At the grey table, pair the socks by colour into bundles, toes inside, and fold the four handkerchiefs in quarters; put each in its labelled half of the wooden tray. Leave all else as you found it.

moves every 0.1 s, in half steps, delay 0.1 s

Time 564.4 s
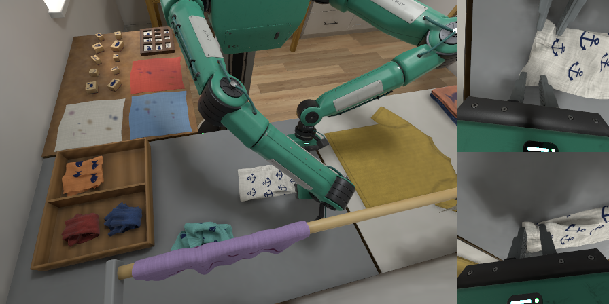C558 R573679323496591542400499493023e500593343 L574679343503590458401497488022e647578384

R489506502500500500496 L493504500502500501496
R489506502 L493504500
R489506502499500502495 L492504502500500500496
L492504502
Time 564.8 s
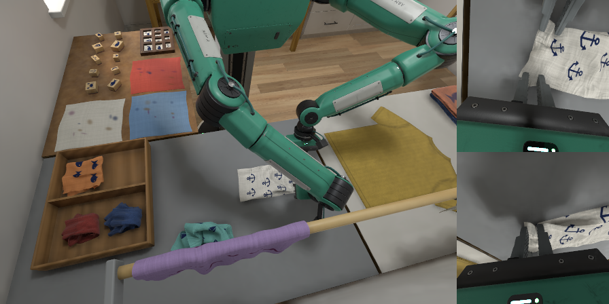C558 R572679322496591542400499493016e499593343 L573679343503591458401497488015e646578384

R492506502501500503497 L492504502500500500497
R491506503
R491506503500500500500 L494504501502500501495
R492504502 L494502501
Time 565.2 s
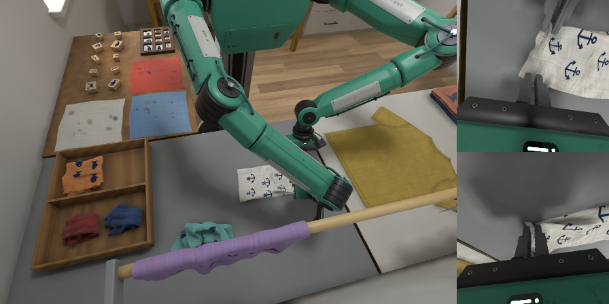C558 R571679322495590542400498493007e499593343 L572679343503591458401498488007e645579383

hold
R496504502499500502495
hold
R496504502500500500500
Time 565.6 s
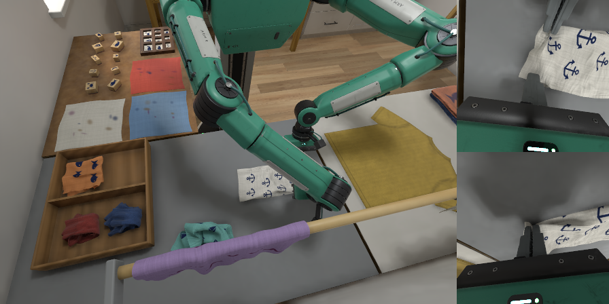C558 R571679322496590542400498493002e498592342 L571679343503591459401497488000e645579383

hold
hold
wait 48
R493494503 L496492502
R493486503 L494484501
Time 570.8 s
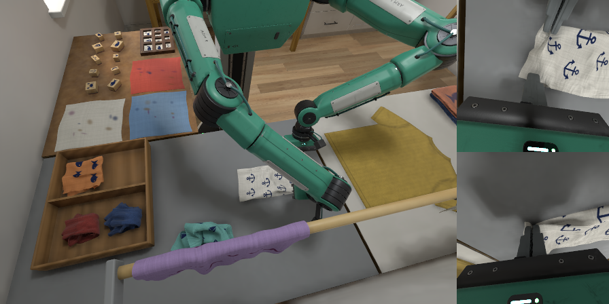C558 R570679322496590542400498493002e498592342 L571679343503591459401497488000e645579383

R492480502 L493478500499498497500
R491476503499502497500 L492478502
R493476503 L492478502
R493478503 L492478502
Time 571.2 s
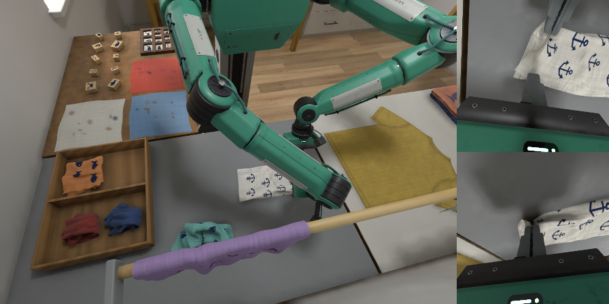C558 R569675322497591542400499494002e494590341 L570674343504591459401498487000e644576382

R493480503 L494480501499500497500
R492480502 L494482501
R494486501501500498500 L494488501
hold
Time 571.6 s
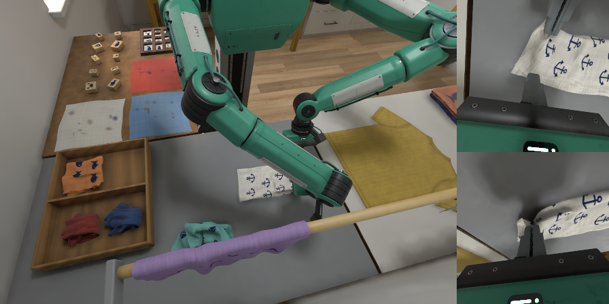C558 R568671322497591542400499494002e492587339 L569671343505591458401499487000e643573381

L499498502
hold
hold
hold
R498508506 L502500501500504500515
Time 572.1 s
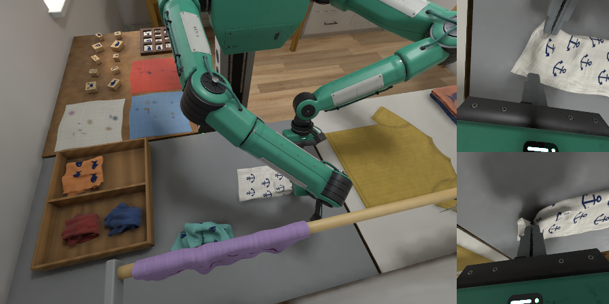C558 R568670322497590543400500494002e491587339 L569670343505591458401499487000e643573381

R498516506 L506502502500510500531
R500518507 L508504503500512500500
R498516506 L508504503500512500525
R498516506 L506502502500512500500
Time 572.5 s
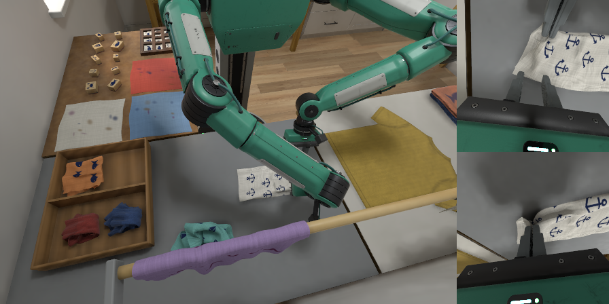C558 R568674323497590543400500494002e492589340 L570671343502591458400499493031e645573383

R498514506 L505502503500512500500
R498508506
R498502503
hold
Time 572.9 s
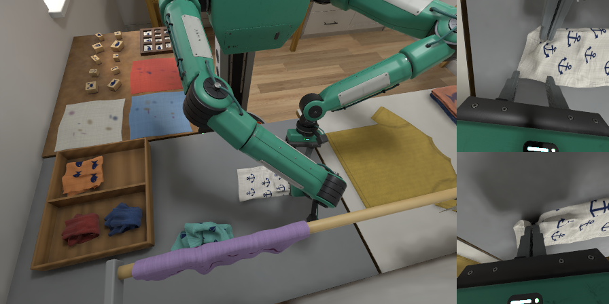C558 R568677324497590543400500494002e492590340 L571672343499591458400499500046e647572384

hold
L498506499500498500500
L498514499500494500497
L498518499500494500500
L498516499498494499500
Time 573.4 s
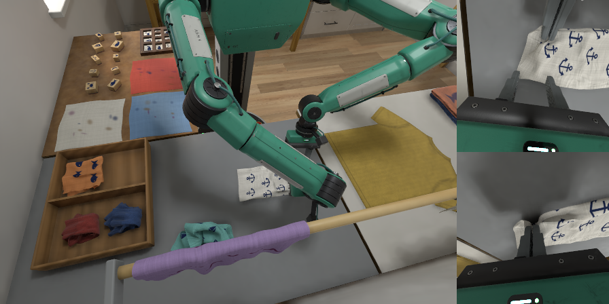C558 R568677324497590543400500494002e492590340 L571673343500591459400499498043e647573384

L498516499498494499500
L498514499500494500500
L498508499
hold
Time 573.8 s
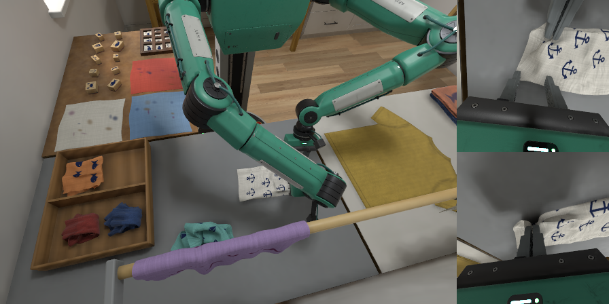C558 R568677324497590543400500494002e492590340 L571677342502591458400500494043e645577383

hold
hold
L496504502
L496510502
L497508501
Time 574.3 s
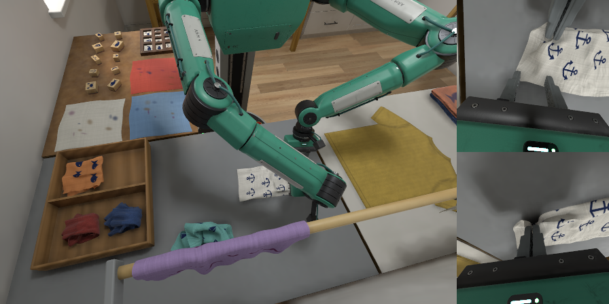C558 R568677324497590543400500494002e492590340 L571678342502591458400499493043e645578383

L499504502500500500497
L499504502500500500509
hold
hold
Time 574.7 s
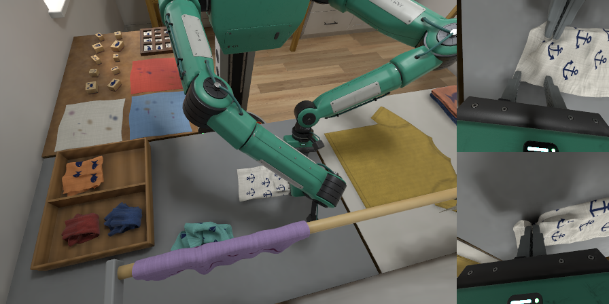C558 R568677324497590543400500494002e492591340 L571679342502591458400499493041e645578382

hold
L497504501500500500496
L496504499500500500490
L494504501
L494504501500500500497
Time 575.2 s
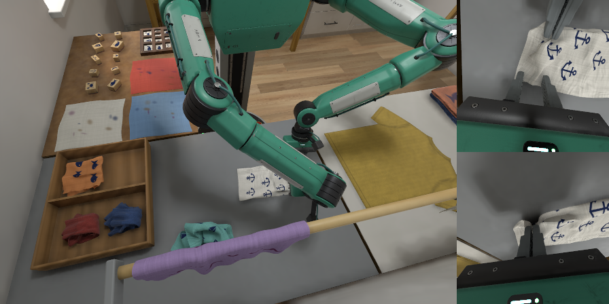C558 R568677324497590543400500494002e492591340 L570679342502591458400499493032e644579382

L493504500
L494504501
L494504501
hold
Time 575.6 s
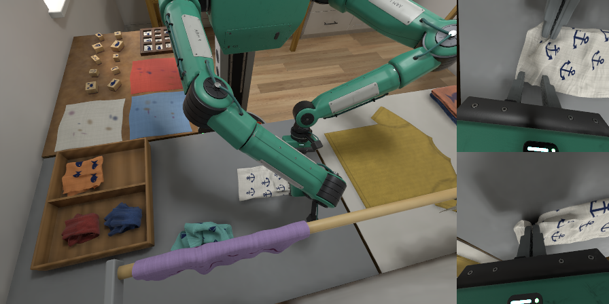C558 R568677324497590543400500494002e492591340 L570679342502591458400499493028e644579382

hold
hold
L496504502501500498496
L494504501501500498490
L493504500502502501490
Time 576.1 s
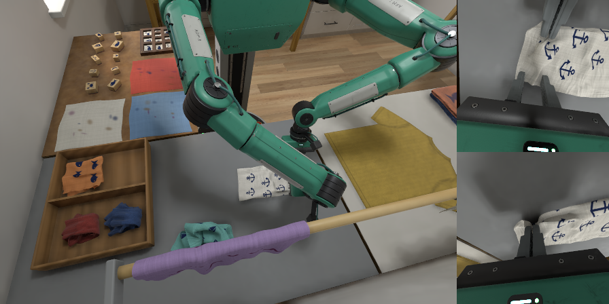C558 R568677324497590543400500494002e492591340 L569679342503591458400500493020e643579381

L494504501500500500497
L496504502500500500500
L496504502500500500497
L494502501
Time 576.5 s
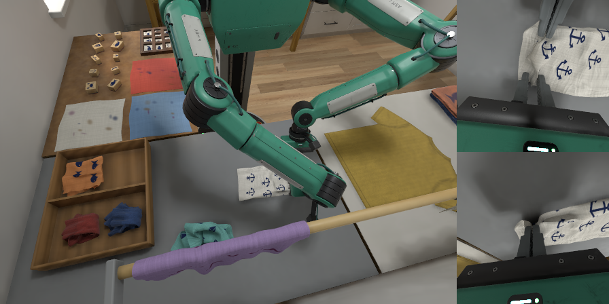C558 R568677324497590543400500494002e492591340 L568679342502591458400499493013e643579381

L494502501501500498497
L493502500
L494502501
hold
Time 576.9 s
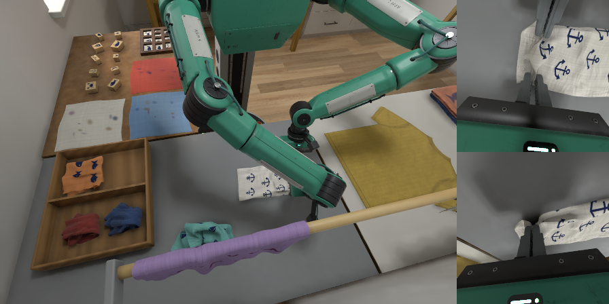C558 R568677324497590543400500494002e492591340 L567679342503591458400500493008e641579380

L498502503500500500495
hold
hold
L499502502
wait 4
R497490501 L496490502e493488495
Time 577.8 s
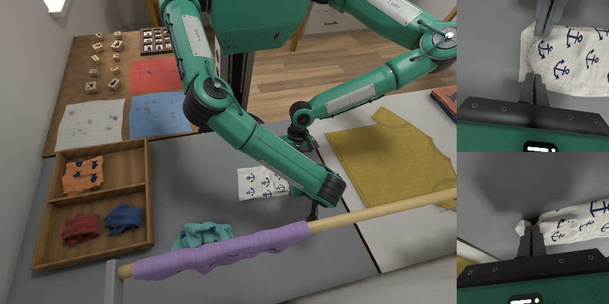C558 R568677324497590543400500494002e492590340 L567679342503591458400500493003e641579380

R497482498 L493480503
R495476497 L493472503
R494478498 L493472503
R494478498 L494472501
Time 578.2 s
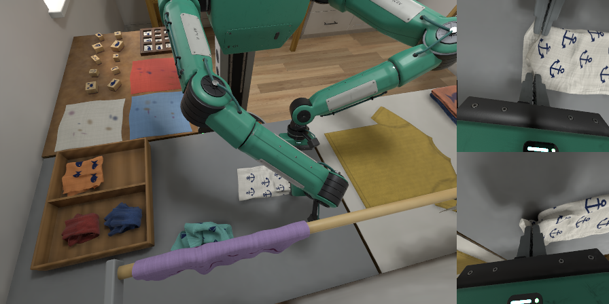C558 R567673323497590542400500494002e491589340 L566674342503591458400500493003e641576380

R494478498 L494474501
R495478497 L496474502
R497478498 L495474504
R497486501e508492498 L495484504
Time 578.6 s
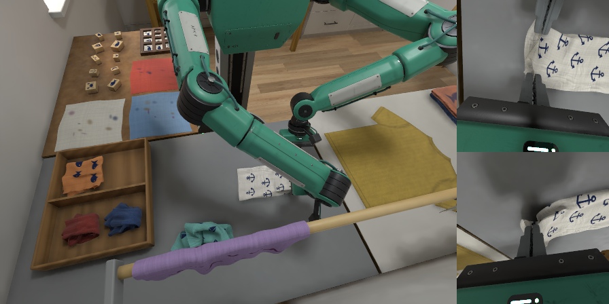C558 R566669322497590543400500494002e489586339 L565669342503591458400500493003e641572380

hold
hold
hold
hold
R487482501 L489482502
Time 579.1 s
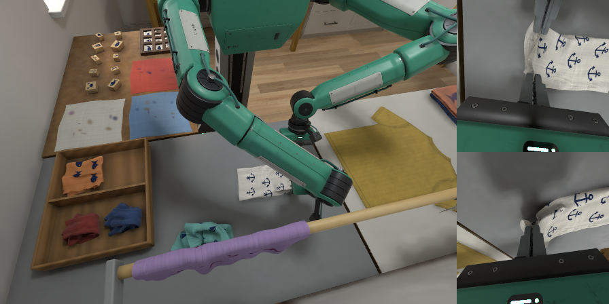C558 R566668322497590543400500494002e489584338 L565668342503591458400500493003e641571380

R477468501 L479466502
R470464501 L473464501
R469468503 L470470501
R468474500501500498500 L470476501501500498500
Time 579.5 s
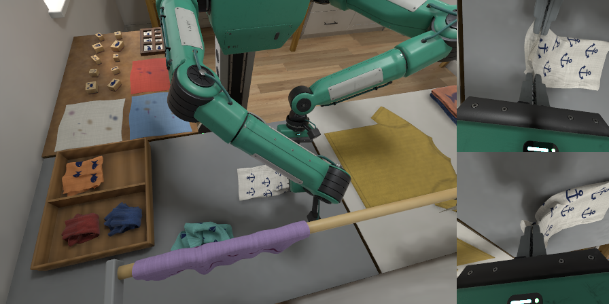C558 R563663322497591542400500494002e484580337 L561662342503591458400500493003e639568379

R467478499501500496500 L468478500501500496500
R464480499500500490500 L465482498500500490500
R461484500499500487500 L464486499500500486500
R460492499500500486500 L461490500500500486500
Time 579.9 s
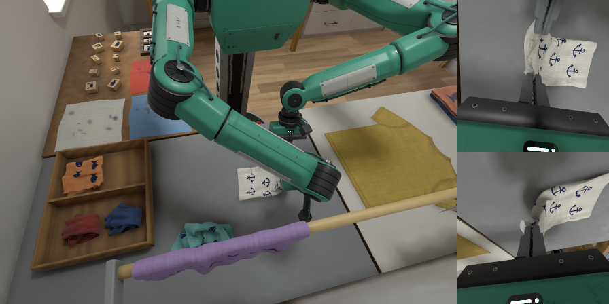C558 R556658322501591542400504494002e474577335 L554658341506591459400504493003e631565375

R461498500502500487500 L462496498500500486500
R463502501502500487500 L464502499500500486500
R464506499500500486500 L466506501500500486500
R464510499500500486500e452510506 L466508501500500486500
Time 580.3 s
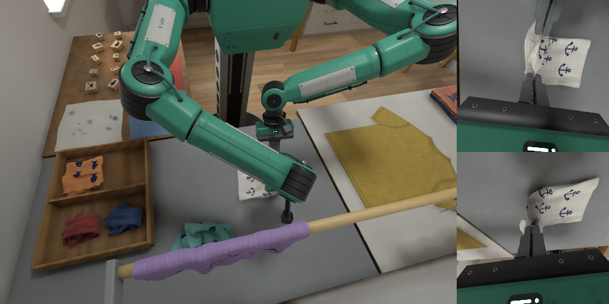C558 R548657321509590543401513494002e460578335 L547657340515590459401514493003e618564369

R466512501500500486500 L468512500500502486500
R468516500500500486500 L470516501500502486500
R471522500500500486500 L473520501500500486500
R474524499500500486500 L474524499502500487500
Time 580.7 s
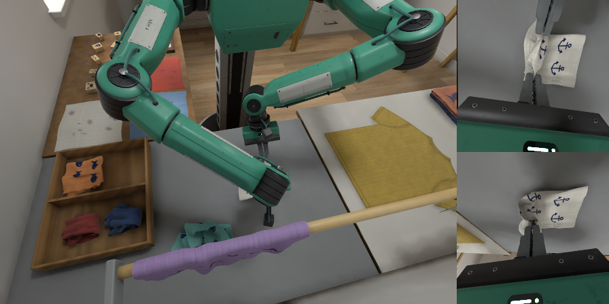C558 R539661320521588544404526494002e449580337 L539660339526588460404526494003e604566366

R477528499500500486500 L476528500501500488500
R478528500502500487500 L478530500499500487500
R483530500501500488500 L482530502501500488500
R484532499500500490500 L484532501500500490500e466542501
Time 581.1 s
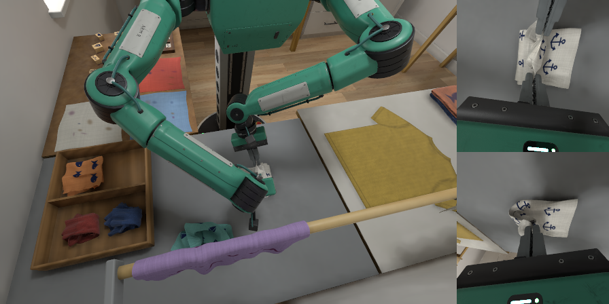C558 R534666319529585544407535495002e441587339 L533666339534585460406535494003e591571364

R487532501498500492500 L486530500498500492500e479556502
R492518502 L492518502e489538502
Le502512501
R501498503500500500500 L502498504500500500500
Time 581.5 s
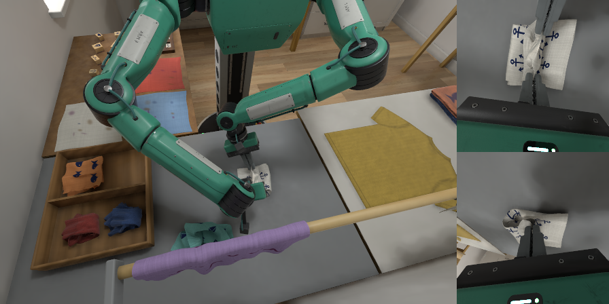C558 R530673319535582544409542495002e437592341 L530673338541582461409542494003e586580364

hold
hold
R493498500 L497500501
R486498500 L492502502
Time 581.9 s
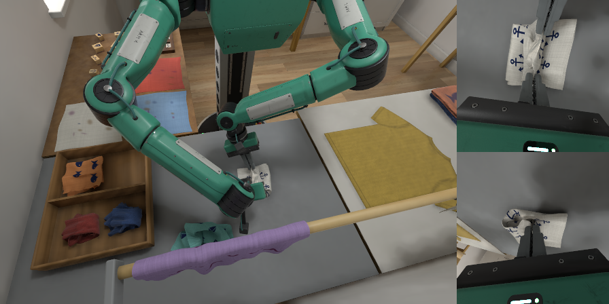C558 R530674319536582545409542495002e437592341 L530673338541582461409542494003e586580364

R487498501
hold
hold
hold
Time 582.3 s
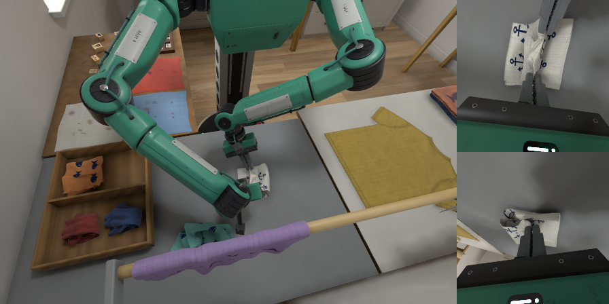C558 R528674318536582545409542495002e436592341 L528674338541582461409542494003e585581364

hold
hold
R503498502 L502496504
hold
hold
